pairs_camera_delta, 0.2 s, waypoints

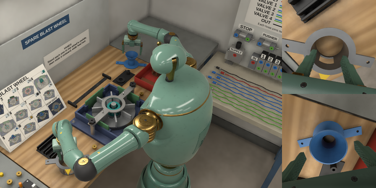R -62 -286 2274, -6 73 68, 99 10 -2, 107. L -365 309 1638, -5 73 68, 98 -8 17, 54. Base. Camera 1438, 5 -73 -69

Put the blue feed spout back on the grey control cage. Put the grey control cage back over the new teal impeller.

R: position x=-2 y=+7 z=+6 | L: position x=+0 y=+7 z=+7 rotation rx=+0.6 ry=+0.2 rz=-0.2 | base forward=+0 left=+0 turn_left=+0.0
